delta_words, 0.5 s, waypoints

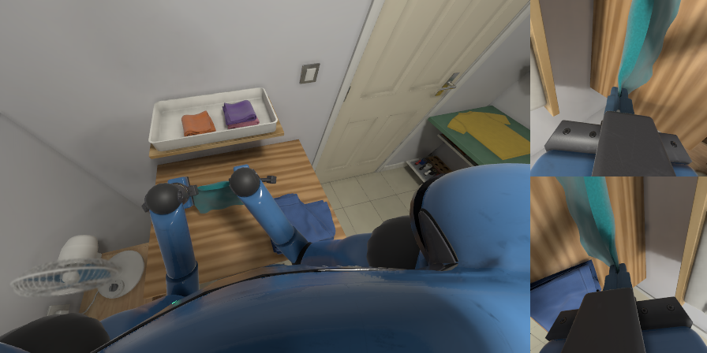R -84 568 360, -14 82 56, -21 -57 79, 5. L -273 568 311, -14 82 55, 21 57 -80, 5. Base. Camera 1630, 0 84 55, 100 0 0

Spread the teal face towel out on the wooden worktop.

R left 35 down 28 near 32 tipnear 3 tipright 1 close 2 L left 37 down 28 near 31 tipnear 3 tipright 1 close 1 B500500500
